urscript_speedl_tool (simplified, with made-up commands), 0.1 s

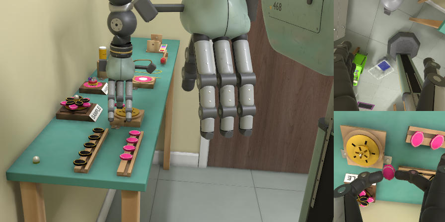R -117 414 1010, -4 100 2, 13 2 -99, 18, tips 0 -20 129, 23 93 137, 0 16 130, -23 93 137. L 57 177 462, 0 100 0, -24 0 97, 126, tips 0 76 145, 23 -74 147, 0 -74 147, -23 -74 147. Base. Camera 488, 2 39 92, 100 -4 0

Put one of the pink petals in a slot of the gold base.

right: speedl(in_tool([0.005, -0.139, 0.052, -0.05, -0.02, -0.13]), a=5)
right: rq_move(247)
right: set_thumb([0.000, 0.000, 0.000])
right: set_index([0.000, 0.000, 0.000])
right: set_middle([0.000, 0.000, 0.000])
right: set_ring([0.000, 0.000, 0.000])
left: speedl(in_tool([0.000, 0.000, 0.000, 0.00, 0.00, 0.00]), a=5)
left: rq_move(0)
left: set_thumb([0.000, 0.000, 0.000])
left: set_index([0.000, 0.000, 0.000])
left: set_middle([0.000, 0.000, 0.000])
left: set_ring([0.000, 0.000, 0.000])
set_base([0.000, 0.000, 0.00])
